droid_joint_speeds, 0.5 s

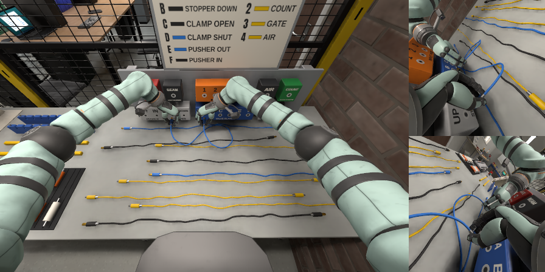R joints 71 24 -50 56 116 -76 -39, 582 1 72, 5 9 -99, -1 100 9, 6, tips 13 30 104, 20 47 105, 5 49 106. L joints 68 40 -52 66 115 -85 -31, 584 143 71, 4 16 -99, -6 99 15, 6, tips 12 -30 105, 21 -47 105, 6 -49 106. Torso joints 252. Base. Head 0 45. Camera 135 0 552, 62 0 -79, 0 -100 0

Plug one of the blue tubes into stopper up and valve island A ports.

[-0.01, 0.00, 0.00, -0.01, 0.00, 0.00, -0.01, 1.00, 0.000, 0.000, 0.000, 0.000, 0.000, 0.000, 0.000, 0.000, 0.000, 0.00, -0.01, 0.00, -0.01, 0.00, 0.00, -0.01, 1.00, 0.000, 0.000, 0.000, 0.000, 0.000, 0.000, 0.000, 0.000, 0.000, 0.000, 0.000, 0.000, 0.000, 0.00, 0.00]
